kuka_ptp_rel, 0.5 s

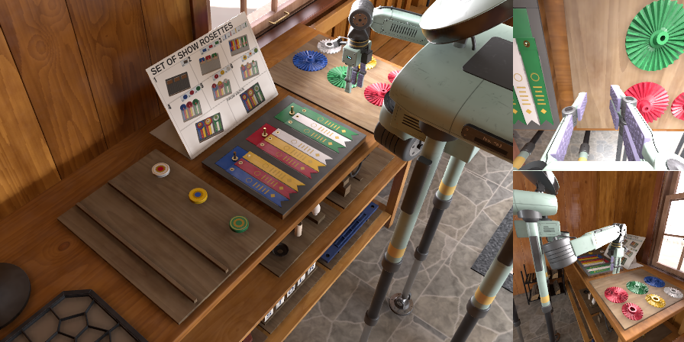R joints 102 101 -72 124 110 -100 -154, 513 -227 97, -4 0 -100, 0 -100 0, 38. Torso joints 605. Base. Camera -149 1024 1132, 45 -52 -72, -76 -65 0

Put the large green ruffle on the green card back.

PTP_REL {A1 -0.09, A2 0.00, A3 -0.09, A4 -0.07, A5 -0.04, A6 0.01, A7 0.00}
SET_base({forward -3.2, left -39.3, turn_left 0.10})
